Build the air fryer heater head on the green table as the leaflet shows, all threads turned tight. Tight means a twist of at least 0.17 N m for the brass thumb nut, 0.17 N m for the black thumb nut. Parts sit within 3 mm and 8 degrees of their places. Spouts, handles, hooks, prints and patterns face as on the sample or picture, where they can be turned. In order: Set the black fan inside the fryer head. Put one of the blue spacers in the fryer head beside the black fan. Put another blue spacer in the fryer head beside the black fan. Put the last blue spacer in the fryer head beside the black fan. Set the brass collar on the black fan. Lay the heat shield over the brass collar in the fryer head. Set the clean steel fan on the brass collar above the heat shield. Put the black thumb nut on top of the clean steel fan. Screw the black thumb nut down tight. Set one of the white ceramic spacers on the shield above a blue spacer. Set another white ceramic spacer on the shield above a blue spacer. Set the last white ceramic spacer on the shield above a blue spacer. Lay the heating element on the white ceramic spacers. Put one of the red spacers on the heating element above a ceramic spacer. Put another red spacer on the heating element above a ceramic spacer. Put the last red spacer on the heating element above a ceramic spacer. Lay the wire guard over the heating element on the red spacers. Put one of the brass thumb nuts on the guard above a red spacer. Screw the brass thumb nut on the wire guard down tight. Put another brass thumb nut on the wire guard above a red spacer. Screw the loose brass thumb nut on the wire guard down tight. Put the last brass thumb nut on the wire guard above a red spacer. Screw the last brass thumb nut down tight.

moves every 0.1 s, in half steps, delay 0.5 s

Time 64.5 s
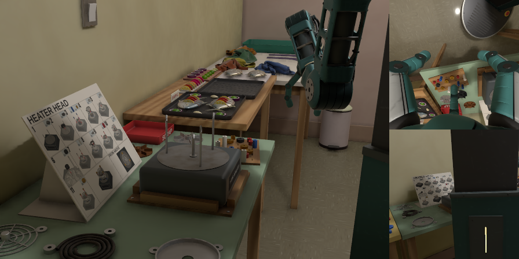C518 R586584565500600500416500446105t500439652i553530653m447530653e577558498

R482500485498492500500 B508500482
R484500486500492500500 B507500483
R486500486500492502500 B507500484
R486500486500494502500 B507500484
R486500488500494500500 B507500485
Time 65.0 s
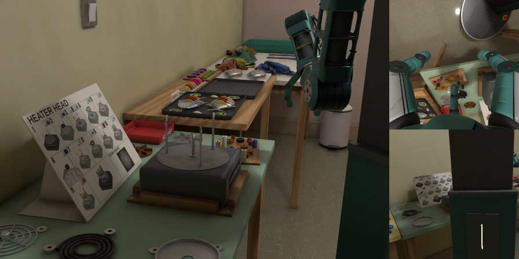C518 R586584565500600500415501447105t500439652i553530653m447530653e576559498

R486500490500494500500 B507500486
R486500490500494500500 B506500487
R486500490500494500500 B506500487
R488500490500494500500 B505500488
R488500490 B505500489
